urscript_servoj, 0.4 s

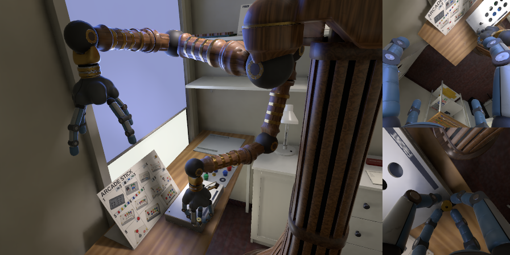R joints -70 12 13 86 -3 -97 -45, 363 226 919, 0 0 -100, -20 98 0, 34, tips 0 -27 179, 27 0 179, 0 27 178, -26 0 178. L joints -27 98 80 118 -102 -95 -2, 526 488 1449, 0 0 -100, 0 -100 0, 195, tips 0 110 179, 110 0 179, 0 -110 179, -110 0 179. Torso joints 643. Base. Camera -27 914 1722, 45 -80 -39, -88 -47 -7
servoj([-1.2239, 0.2021, 0.2313, 1.5046, -0.0502, -1.7000, -0.7840]) # right
rq_move(211) # right
set_thumb([0.000, -0.027, 0.179]) # right
set_index([0.027, 0.000, 0.179]) # right
set_middle([0.000, 0.027, 0.178]) # right
set_ring([-0.026, 0.000, 0.178]) # right
servoj([-0.4768, 1.7068, 1.3940, 2.0542, -1.7722, -1.6610, -0.0284]) # left
rq_move(0) # left
set_thumb([0.000, 0.110, 0.179]) # left
set_index([0.110, 0.000, 0.179]) # left
set_middle([0.000, -0.110, 0.179]) # left
set_ring([-0.110, 0.000, 0.179]) # left
set_torso([0.643])
set_base([0.000, 0.000, 0.0000])

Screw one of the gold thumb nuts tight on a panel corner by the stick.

servoj([-1.1317, 0.1984, 0.1208, 1.5051, -0.0260, -1.6989, -1.5521]) # right
set_thumb([0.000, -0.026, 0.178]) # right
set_index([0.026, 0.000, 0.179]) # right
set_ring([-0.027, -0.001, 0.178]) # right
set_base([0.000, 0.000, 0.0002])
